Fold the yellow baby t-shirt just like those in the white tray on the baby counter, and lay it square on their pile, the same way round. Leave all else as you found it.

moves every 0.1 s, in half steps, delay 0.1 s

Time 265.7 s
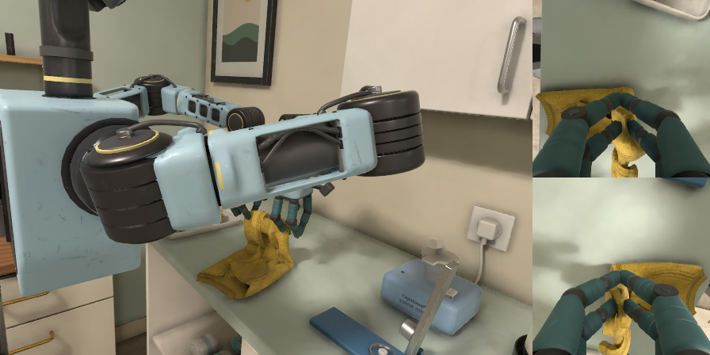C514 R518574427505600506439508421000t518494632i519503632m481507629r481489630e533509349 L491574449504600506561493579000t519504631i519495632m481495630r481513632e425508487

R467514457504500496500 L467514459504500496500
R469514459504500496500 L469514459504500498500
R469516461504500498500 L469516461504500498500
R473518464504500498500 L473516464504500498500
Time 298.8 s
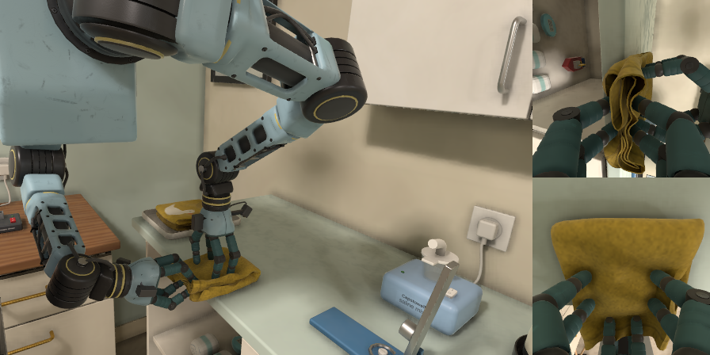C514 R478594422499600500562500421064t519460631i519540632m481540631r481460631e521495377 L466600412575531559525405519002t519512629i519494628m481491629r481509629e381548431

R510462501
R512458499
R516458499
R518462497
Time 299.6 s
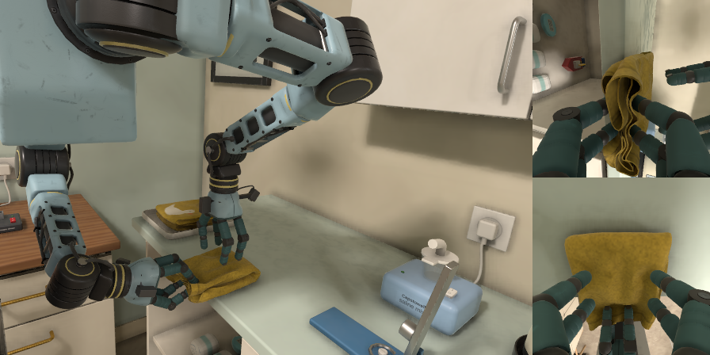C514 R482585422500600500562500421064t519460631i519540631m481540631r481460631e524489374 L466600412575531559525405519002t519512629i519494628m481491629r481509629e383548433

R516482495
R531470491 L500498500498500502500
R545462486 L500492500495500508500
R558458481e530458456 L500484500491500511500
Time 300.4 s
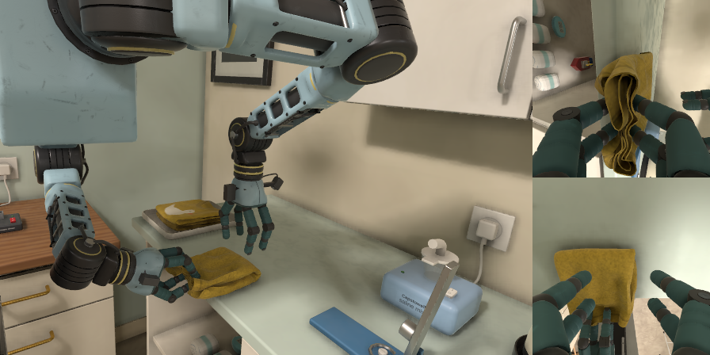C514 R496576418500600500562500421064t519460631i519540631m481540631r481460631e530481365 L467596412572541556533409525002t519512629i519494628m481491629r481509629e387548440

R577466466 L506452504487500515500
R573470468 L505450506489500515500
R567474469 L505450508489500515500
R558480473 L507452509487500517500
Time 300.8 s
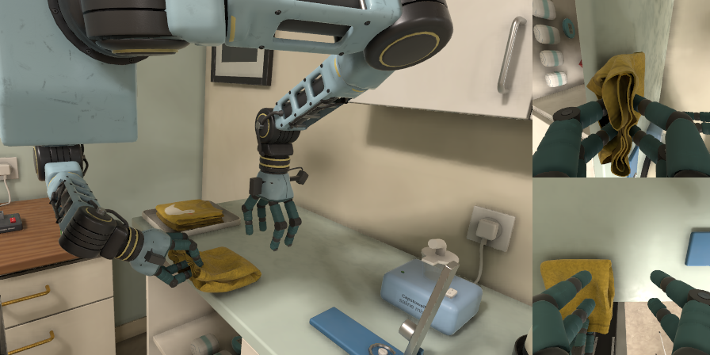C514 R508570413500600500562500421064t519460631i519540631m481540631r481460631e534477354 L468589413567552553541414532002t519512629i519494628m481491629r481509629e385547444

R550484474500500498500 L509456511484500519500r500482491
R542486477 L509458513482500521500
R538488479 L513458515482500523500m500519490
R536488479 L515458517482500525500t500488495
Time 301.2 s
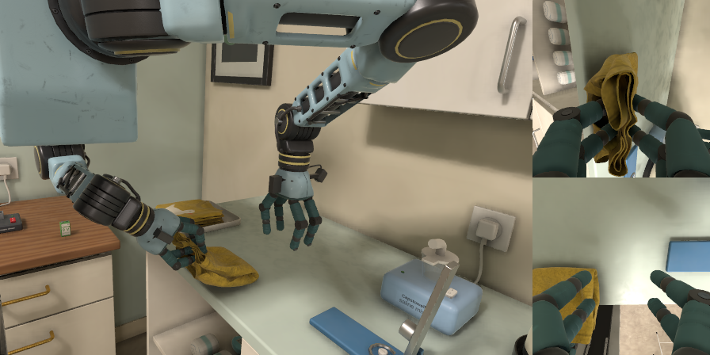C514 R516568409500600500562500421064t519460631i519540631m481540631r481460631e536475346 L469582415561563548550422539002t519512629i519494628m481491629r481509629e385546446

R534490481 L516458519480500524500i500516492
R532492481 L516458519480500524500
R530494480 L518456522480500524500
R524494482 L518456524482500525500r500482491
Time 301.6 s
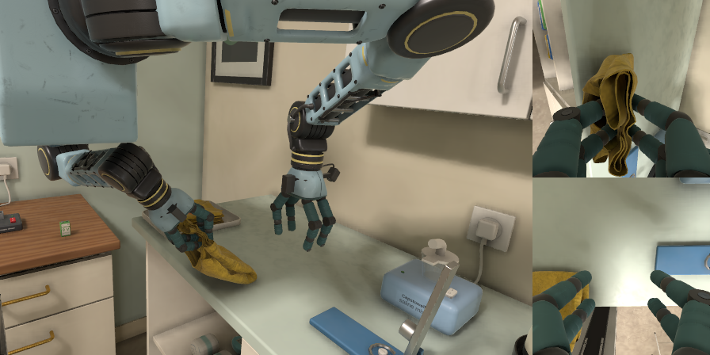C514 R522566406500600500562500421064t519460631i519540631m481540631r481460631e536474341 L472576418552575540559434547002t519511629i519493628m481491629r481509629e387546447

R517496485 L518456526482500525500
R511498489e501496490 L516456527482500525500i500517491
Re500496496 L516456529480500524500
L515454531480500522500
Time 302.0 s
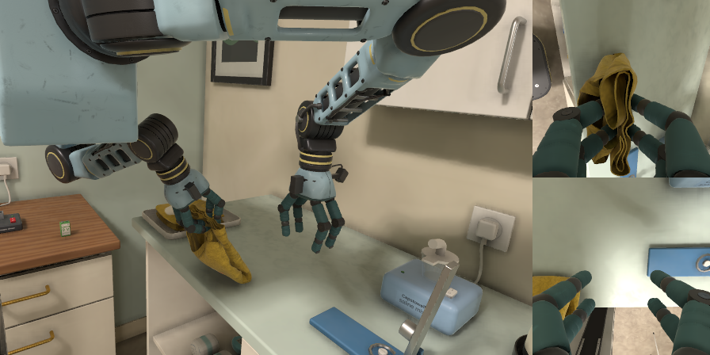C514 R525566404500600500562500421064t519460631i519540631m481540631r481460631e537474338 L475570422541586532568448552002t519511629i519493629m481491629r481509629e392547447

L515452535482500523500e553498508
L515450541482500521500r500482491e567486542
L516448543482502521500e587446616
L512446553482500521500e591406662
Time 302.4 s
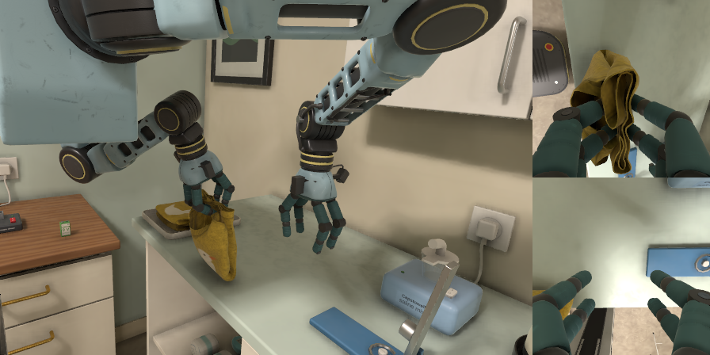C514 R525566403501600500562500421064t519460631i519540631m481540631r481460631e537474338 L477563427530593523573463557002t519511629i519493629m481490629r481508629e400546448

R498498502 L505446561484500523500e572396652
L497450566484498525500e543410612
L491454561482498525500e522430576
L487458555482498523500e507440561
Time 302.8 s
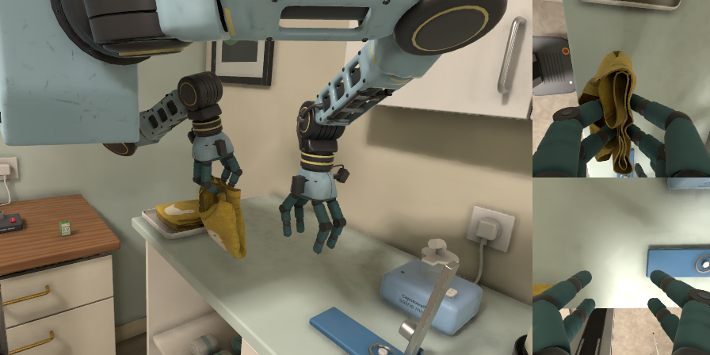C514 R525566404501600500562500421064t519460631i519540631m481540631r481460631e537474338 L479555436519597514577476559002t519511629i519493629m481490630r481508629e412533469

L482466551482500523500e496446554
L474472550484500519500e484448551
L466480551e466450551
L455484555493500507500e449444554
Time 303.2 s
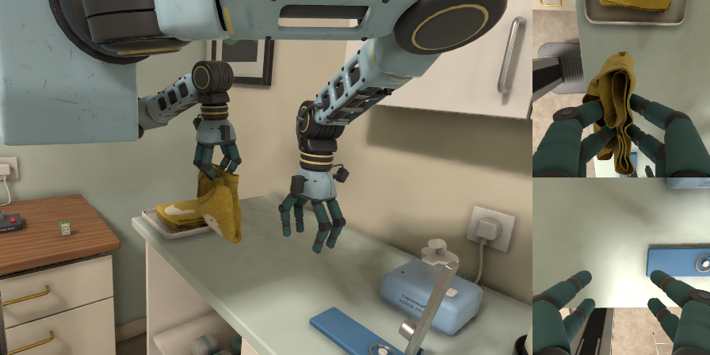C514 R525566404501600500562500421064t519460631i519540631m481540631r481460631e537474338 L476550444507600506579491561002t519510629i519492629m481490630r481508629e412524479

L447486558498500506500e435436555
L441488561498500506500e423424556
L436488565r500482491e414420549
L434490569498500504500e409428537
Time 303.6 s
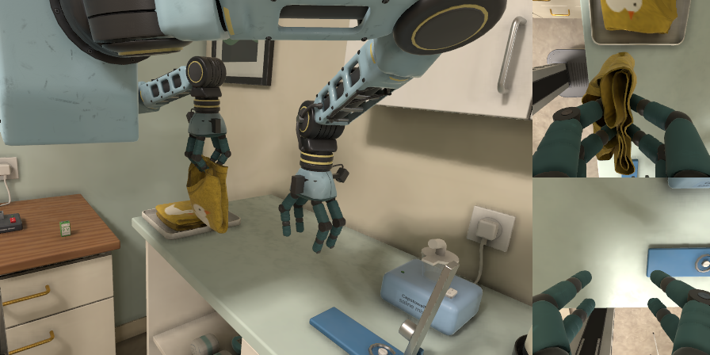C514 R525566404501600500562500421064t519460631i519540631m481540631r481460631e537474338 L468548454504600504579494561002t519510629i519492629m481490630r481508629e403514487

L432490571496500504500
L434492569
L434492567498500504500
L439494561498500504500
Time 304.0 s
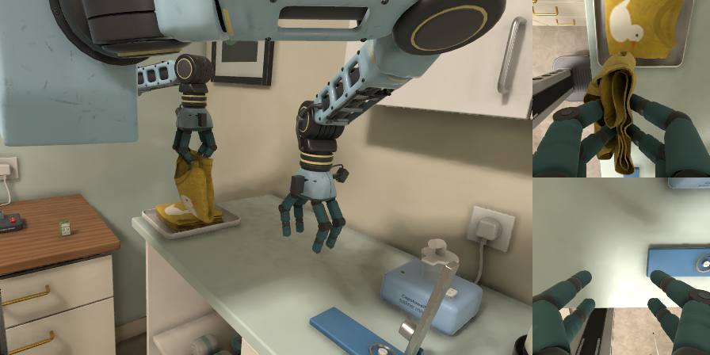C514 R525566404501600500562500421064t519460631i519540631m481540631r481460631e537474338 L458547465503600502579497561002t519510629i519492629m481490630r481508629e388504492

L445494558
L452498552498500504500
L456498547
L458500543
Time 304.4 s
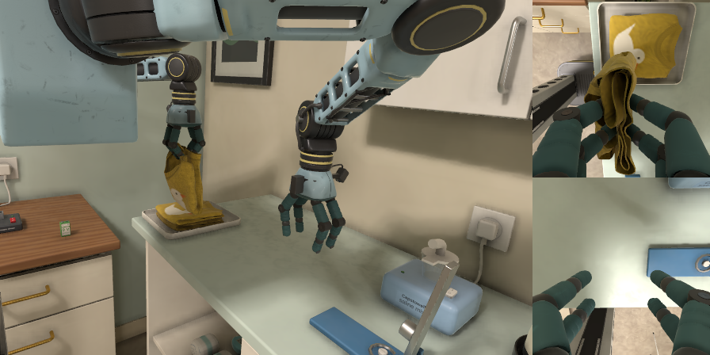C514 R525566404501600500562500421064t519460631i519540631m481540631r481460631e537474338 L449546474501600500579499561002t519510629i519492629m481490630r481508629e375496492

L463500539
L463500537502500502500
L467502535
L469504534
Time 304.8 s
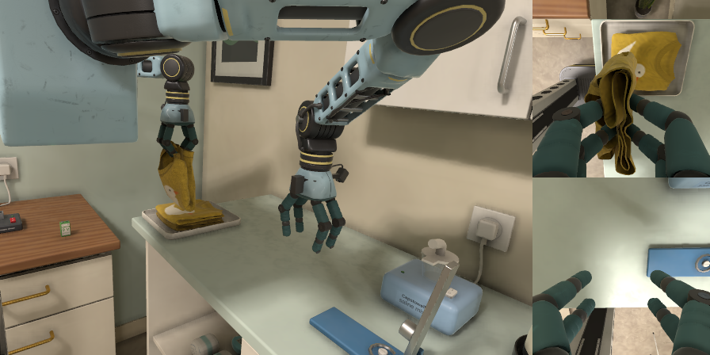C514 R525566404501600500562500421064t519460631i519540631m481540631r481460631e537474338 L443546482500600500579500561002t519510629i519492629m481490630r481508629e366490490

L471504530
L476504524
hold
L492500505
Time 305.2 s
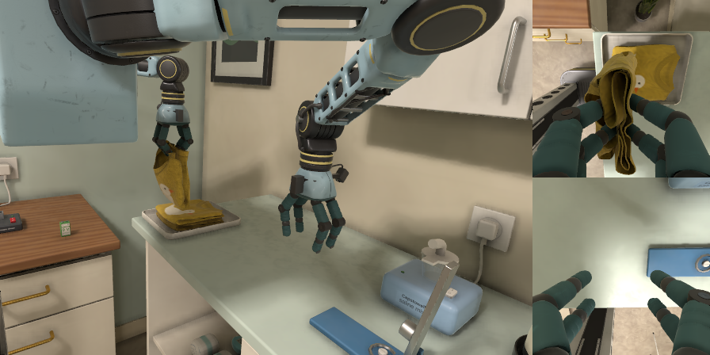C514 R525566404501600500562500421064t519460631i519540631m481540631r481460631e537474338 L439547486500600500579500561002t519510629i519492629m481490630r481508629e363486488

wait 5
L498498496
R500500496
hold
L500500496
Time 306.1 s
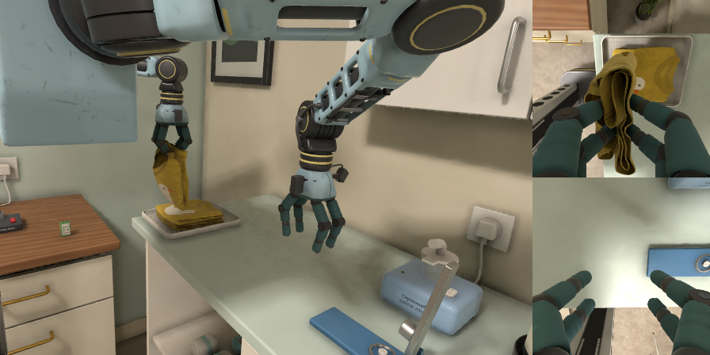C514 R525566404501600500562500421064t519460631i519540631m481540631r481460631e537474338 L439547486500600501579500561002t519510629i519492629m481490630r481508629e362486488

R498498496
hold
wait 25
L494502498
L492508497498500500500
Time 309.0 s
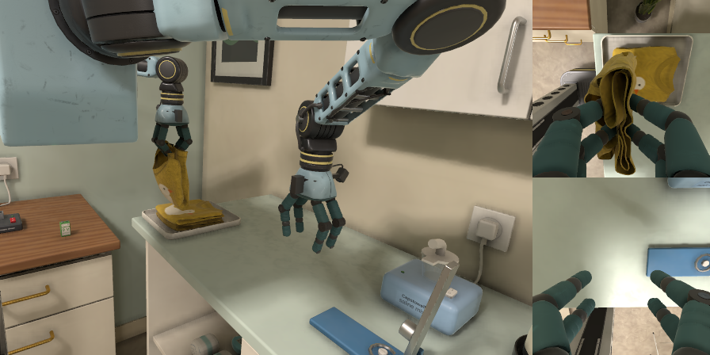C514 R525566404501600500562500421064t519460631i519540631m481540631r481460631e537474337 L439547486500600501579500561002t519510629i519492629m481490630r481508629e362486488

L488512495498498502500
L488516495
L488518497498498504500
R500500498 L490520499496500504500
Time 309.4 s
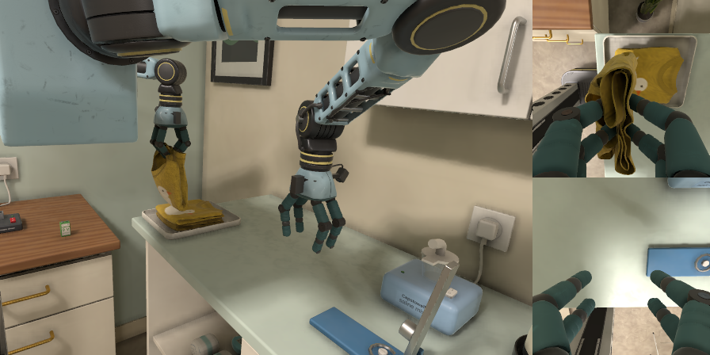C514 R525566403501600500562500421064t519460631i519540631m481540631r481460631e537474337 L438549486500600500579501562002t519510629i519492629m481490630r481508629e362485488

L490518499496500504500
L492518499496500504500
L494518500496500506500
L498518500495500508500
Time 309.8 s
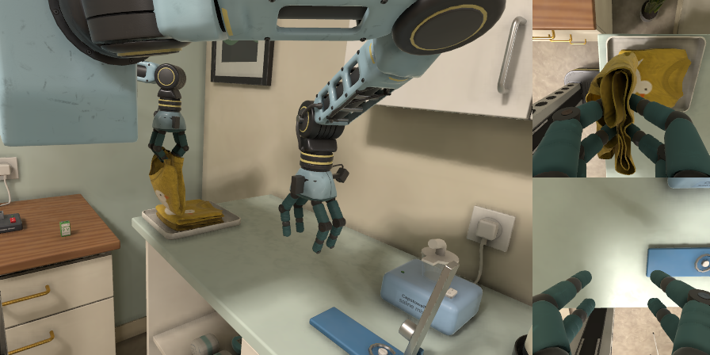C514 R525566404501600500562500421064t519460631i519540631m481540631r481460631e537474337 L436553486497600497579504562002t519510629i519492629m481490630r481508629e362486488

L504516504493500509500
L509514509493500509500
L515514513491500511500
L521512516491500511500
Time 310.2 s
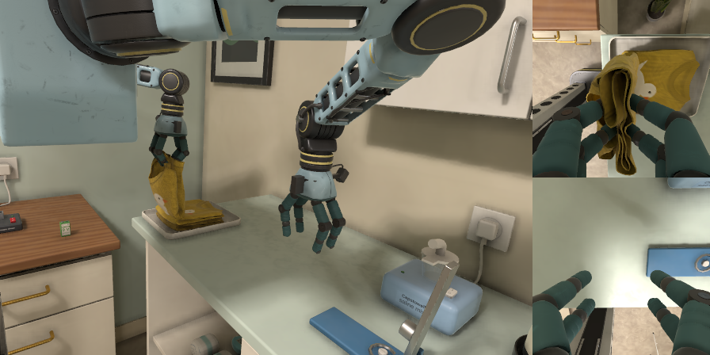C514 R525566404501600500562500421064t519460631i519540631m481540631r481460631e537474337 L437555487492600493578510561002t519510629i519492629m481490630r481508629e366491489

L525512518491500513500
L528512520491500513500
L530512523491500513500
L530514525491500513500
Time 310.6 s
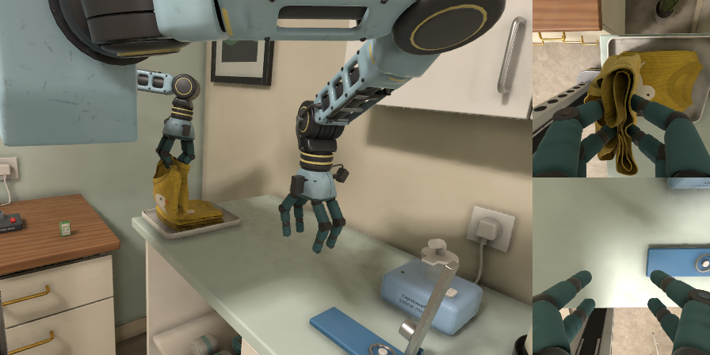C514 R525566404501600500562499421064t519460631i519540631m481540631r481460631e537474337 L441558491485598488577519561002t519510629i519492629m481490630r481508629e374497491

L528516522491500513500
L526516520491500511500
L525518518491500511500
L523520518493500509500
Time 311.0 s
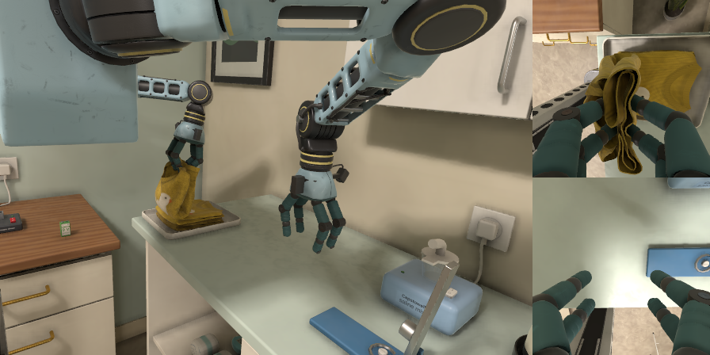C514 R525566404501600500562500421064t519460631i519540631m481540631r481460631e537474337 L445560494479596483576527560002t519510629i519492629m481490630r481508629e380501492

L523522516493500509500
L523522516493500509500
L521522516493500509500
L521524516493500509500m500520489
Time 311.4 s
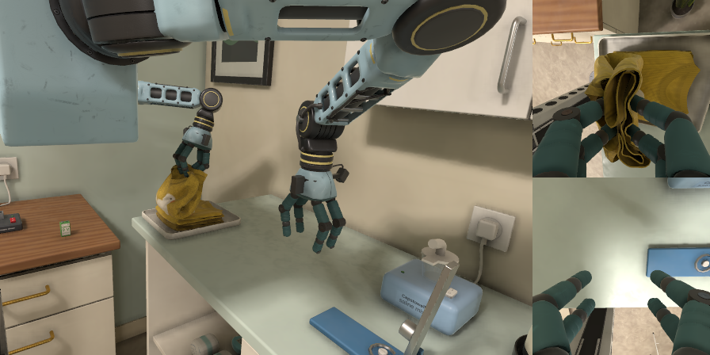C514 R525566404501600500562500421064t519460631i519540631m481540631r481460631e537474337 L449564497473594478574535558002t519510629i519492629m481490630r481508629e390506492

L519524514493500507500
L519524512495500508500
L517524511495500508500
L515526509
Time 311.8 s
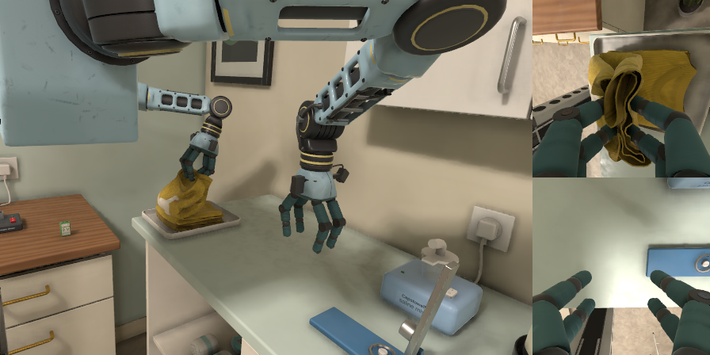C514 R525566404501600500562500421064t519460631i519540631m481540631r481460631e537474337 L452567499469592475572540557002t519510628i519492629m481490630r481508629e395508491

L513526509498500506500e541502495
L513526509498500504500e538498497
L511526509498500504500
L511526507498500504500
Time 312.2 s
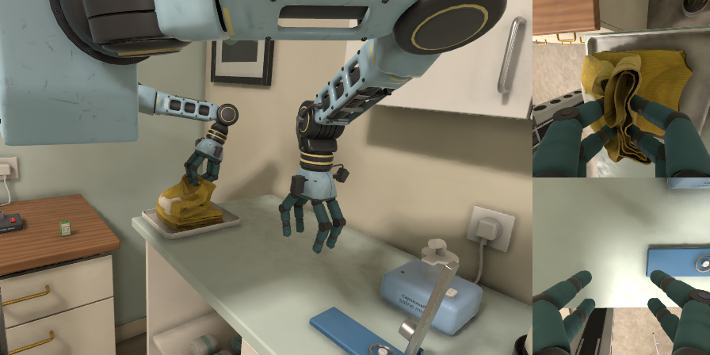C514 R525566404501600500562500421064t519460631i519540631m481540631r481460631e537474337 L454572501466590473570544556002t519510628i519492629m481490630r481508629e403509490

L509524507
L510526505498500502500
L508524505498500502500
L508524505
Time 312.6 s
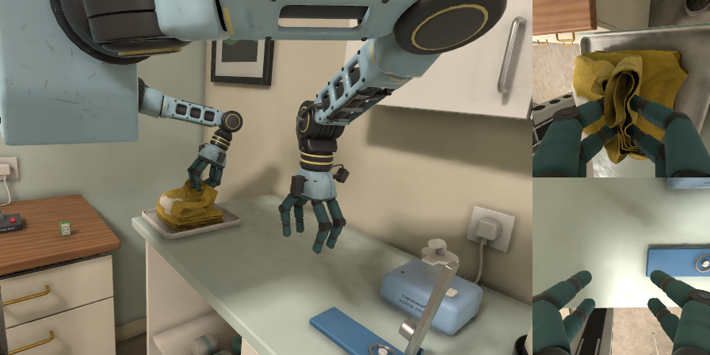C514 R525566404501600500562500421064t519460631i519540631m481540631r481460631e537474337 L456576503464589471570546555002t519510628i519492629m481490630r481508629e407510489

L506522504
L506520502
L504518502
L502518500
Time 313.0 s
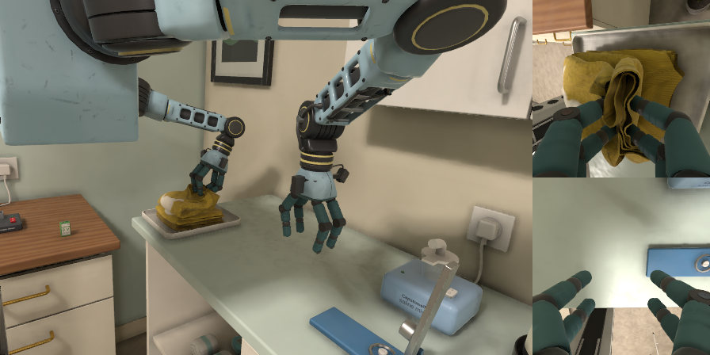C514 R525566404501600500562500421064t519460631i519540631m481540631r481460631e537474337 L457580504463588471569547555002t519510628i519492629m481490630r481508629e411511488

L502516500
L502514500
hold
hold
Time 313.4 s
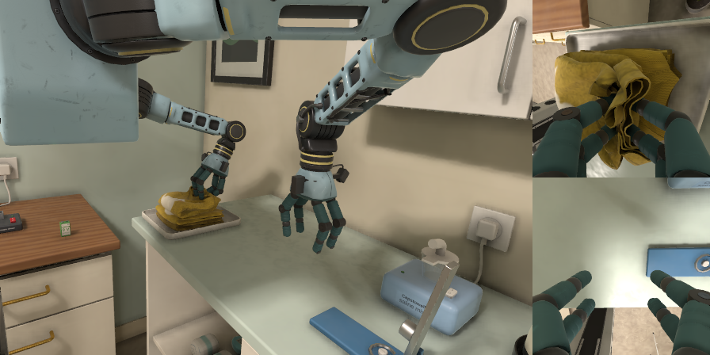C514 R525566403501600500562500421064t519460631i519540631m481540631r481460631e537474337 L458582504463588471569547555002t519510628i519492629m481490630r481508629e412512487

hold
L498500498
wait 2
R492498505500506500500
R485498515500512500500
R478500524500518500500
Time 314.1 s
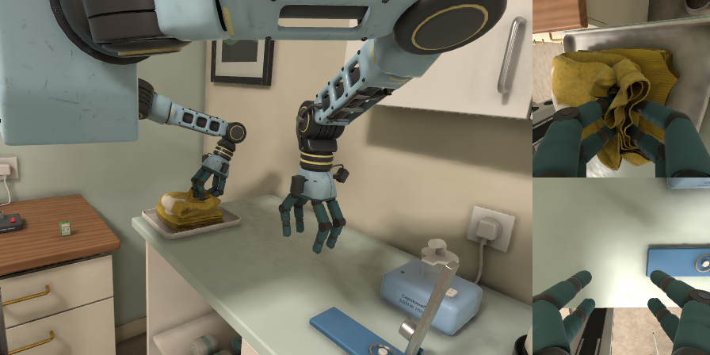C514 R525566404501600500561500421064t519460631i519540631m481540631r481460631e537474338 L458583504464588471569547555002t519510628i519492629m481490630r481508629e412512487

R475500530500520500500
R471502534500524500500
R469500536502526500500e494500544
R467500537502528500500
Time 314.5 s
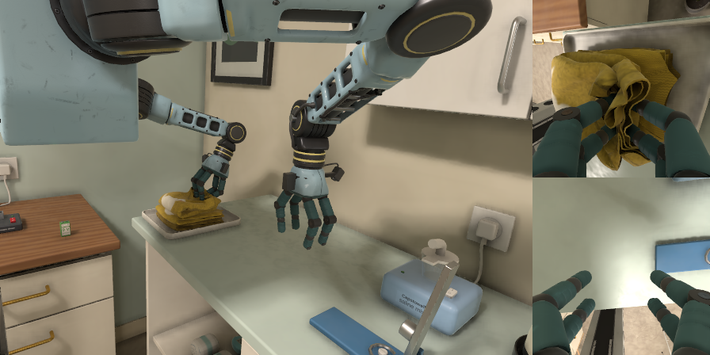C514 R521566409501600499551499414064t519460631i519540631m481540631r481460631e536474344 L458583504463588471569547555002t519510628i519492629m481490630r481508629e412512487

R464502541502530500500
R462504543500532500500
R462504545500534500500
R462504547500536500500
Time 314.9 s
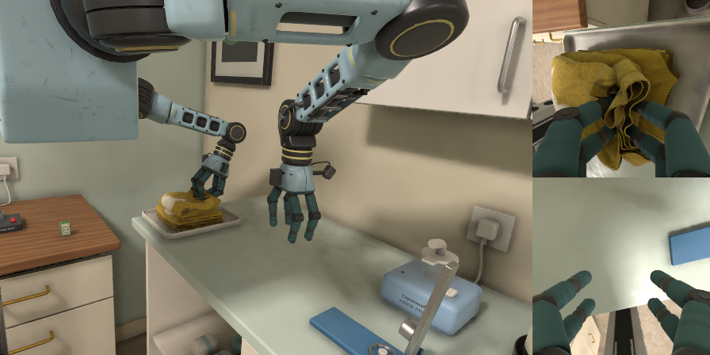C514 R516567416501600500537499407064t519460631i519540631m481540631r481460631e535475352 L458583504463588471569547555002t519510628i519492629m481490630r481508629e413512487

R460504549502538500500
R458506549502540500500
R458508549502540500500
R458508549502540502500
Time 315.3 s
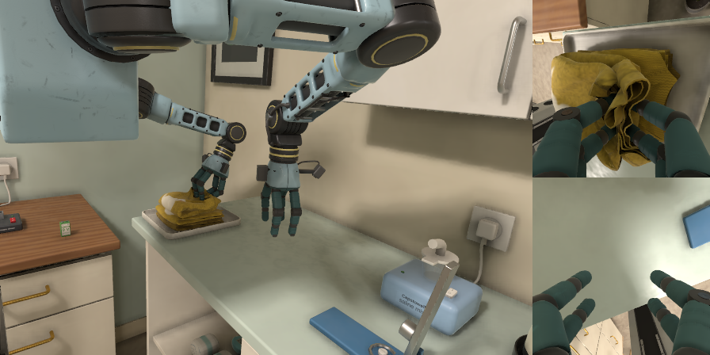C514 R511567423501600500519499402064t519460631i519540631m481540631r481460631e533476359 L458583504464588471569547555002t519510628i519492629m481490630r481508629e413512487

R458508547502542502500
R460510547502542500500e471510554
R460510549500542500500e469512554
R460510547500542500500
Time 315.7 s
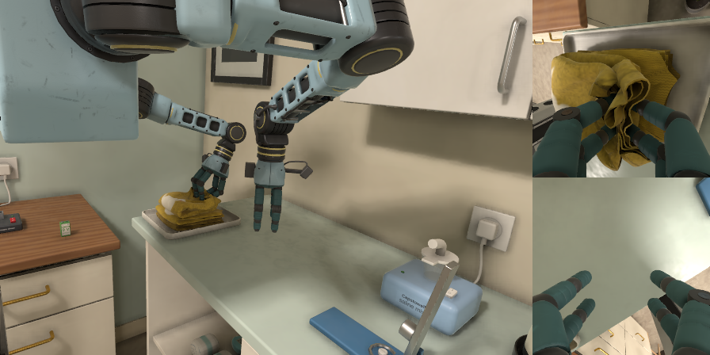C514 R504569432500600500494500400064t519460631i519540631m481540631r481460631e528479369 L458583504464588471569547555002t519510628i519492629m481490630r481508629e412512487

R460510547502542502500
R462512545504540504500
R464514543507540509500
R466516541511538513500 L498498496
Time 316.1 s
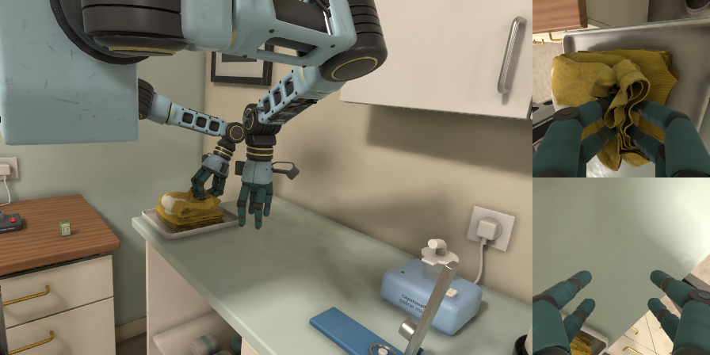C514 R498571440499600500471500404064t519460631i519540631m481540631r481460631e523482376 L458583504464588471569547555002t519510628i519492629m481490630r481508629e412512487

R467518539513536517500
R469520538513534517500
R469522536513534517500
R471524534511532517500
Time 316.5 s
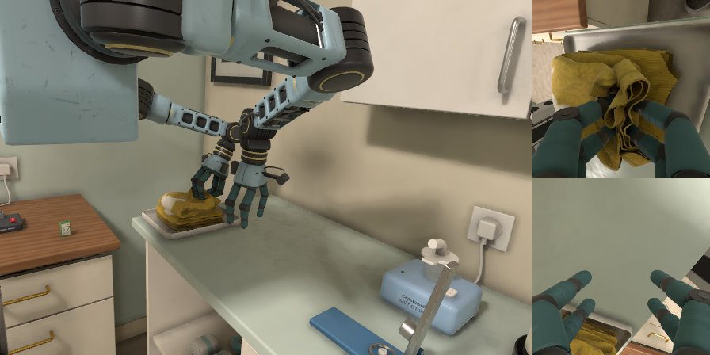C514 R492574447491599507453502412064t519460631i519540631m481540631r481460631e522487378 L458583504464588471569547555002t519510628i519492629m481490630r481508629e412512487

R473524532511532515500
R473524530511530515500
R476524528511530513500
R478524526511528513500
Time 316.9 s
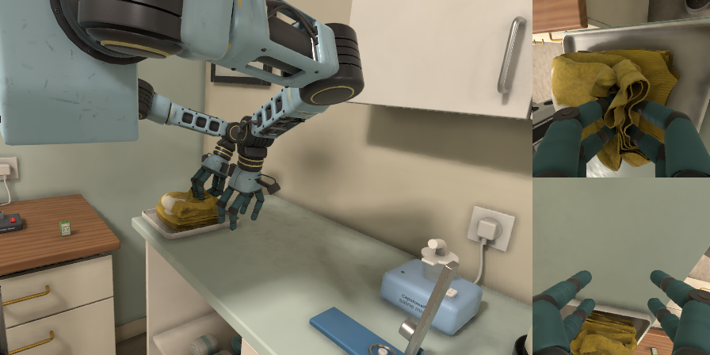C514 R489578452485598513440502420064t519460631i519540631m481540631r481460631e520490379 L458583504464588471569547555002t519510628i519492629m481490630r481508629e412512487

R480524524511526513500
R480522520509524513500
R482520519509522511500
R485518515507520509500
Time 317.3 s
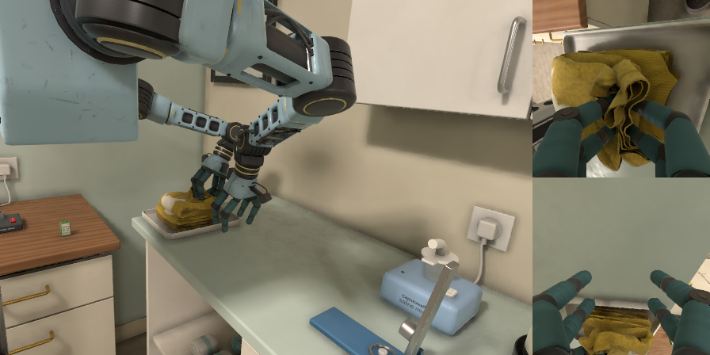C514 R485582456481596521429501430064t519460631i519540631m481540631r481460631e519495380 L458583504464588471569547555002t519510628i519492629m481490630r481508629e412512487

R487516513507516509500
R489510507503512506500
hold
hold
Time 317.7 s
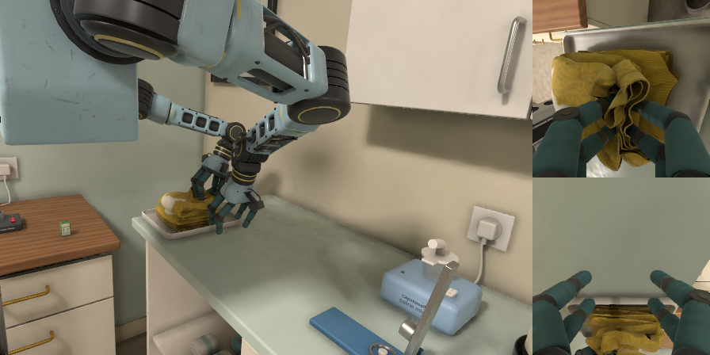C514 R483584459479594526422500437064t519460631i519540631m481540631r481460631e517498380 L458583504464588471569547555002t519510628i519492629m481490630r481508629e412512487

hold
hold
L500498498
L502498500
L504500500
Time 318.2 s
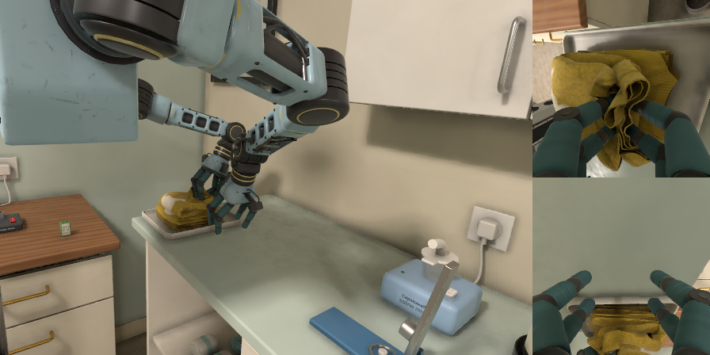C514 R483585460479594527421499438064t519460631i519540631m481540631r481460631e517498380 L458583504464588471569547555002t519510628i519492629m481490630r481508629e412512487

L506500502
L508500503
L508498503
L508498503
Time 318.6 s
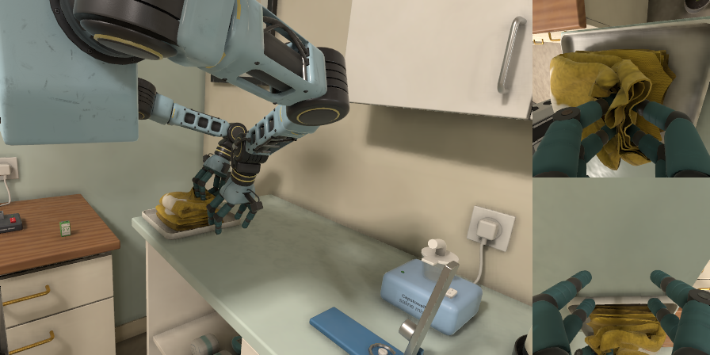C514 R483585460479594526421499438064t519460631i519540631m481540631r481460631e517498380 L459584505464588471569547555002t519510628i519492629m481490630r481508629e415512486

L508500503500502500500
L508500503
L508500503
L506498502
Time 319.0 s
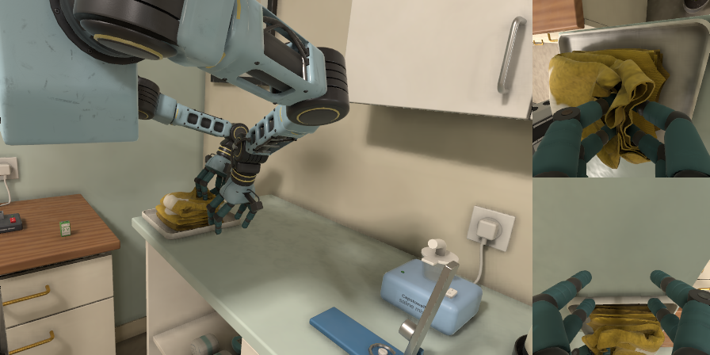C514 R483585459479594526421499438064t519460631i519540631m481540631r481460631e517498380 L461584506463588471570547554002t519510628i519492629m481490630r481508629e417512485

L506498500502500500500
hold
hold
hold
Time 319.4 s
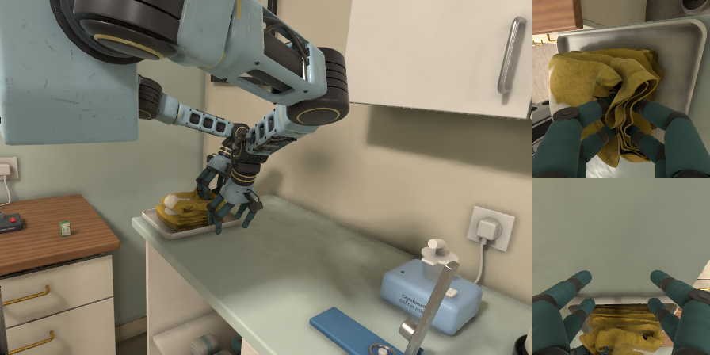C514 R483585459479594527421499438064t519460631i519540631m481540631r481460631e517498380 L461584507463588471570547554002t519510628i519492629m481490630r481508629e419511485

L498498498
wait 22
L500500498
Lt500493498i500512494m500514493r500488494
L502500500t500502501i500500499m500502499r500500499
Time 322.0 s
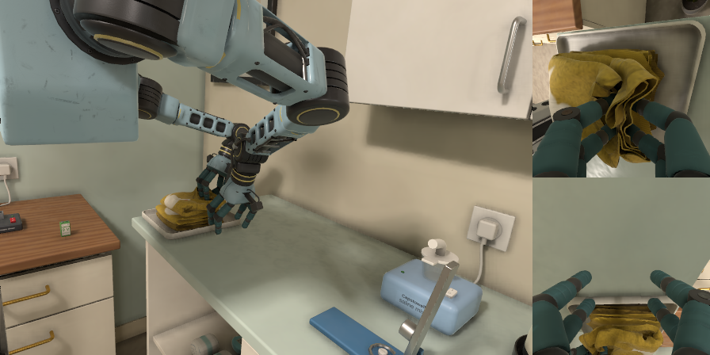C514 R483585459479594526421499438064t519460631i519540631m481540631r481460631e517498380 L461584507463588471570547554002t519510629i519492629m481490630r481508629e419511485

L504498500t500509502i500489501m500491501r500511502
L506498502t500513502i500484502m500486501r500515502
L506498502502500498500t500509501i500487502m500488501r500512502
L508498503502500496500t500508501i500490501m500490501r500510501
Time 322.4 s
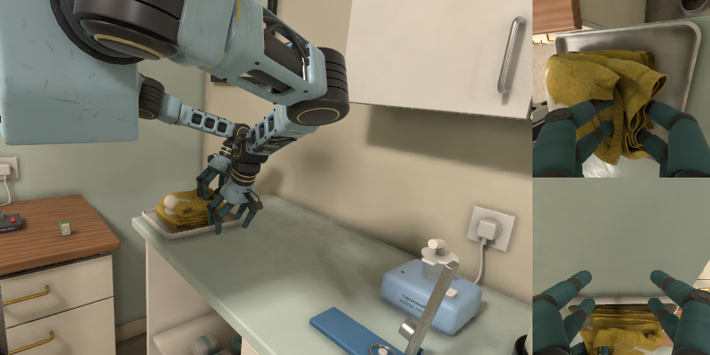C514 R483585460479594526421499438064t519460631i519540631m481540631r481460631e517498380 L462584508463588471570547554026t519521631i519480631m481479631r481520631e421511484

L508496505504500494500t500505500i500494500
L510496505505500492500
L511496507507500491500t500503500
L513496507507500491500
